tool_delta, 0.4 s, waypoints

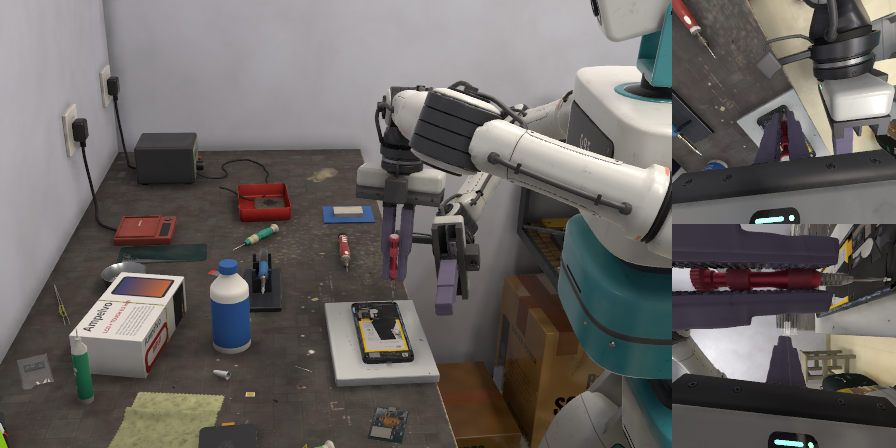R 162 560 978, -19 5 -98, 17 99 2, 0. L 99 568 1098, -3 99 -13, 96 0 -28, 11. Base. Camera 646, 0 41 91, 100 -1 0

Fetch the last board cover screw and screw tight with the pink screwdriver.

R500500500500500500501 L500500502500500500489 B500500500
